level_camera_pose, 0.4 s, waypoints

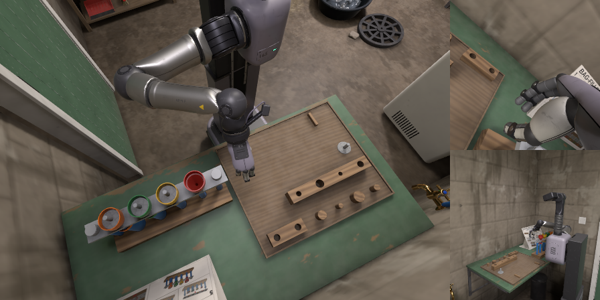R 37 618 187, 3 100 1, 21 0 -98, 26, tips 13 20 105, 20 59 106, 5 58 105, -8 34 55. Base. Camera 869, -3 93 36, 100 3 0
R509654297503600501521500402026t500500500i500500500m500500500r500500500 B500500500

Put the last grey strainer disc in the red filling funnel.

R536665305503600501544500410026i500501500
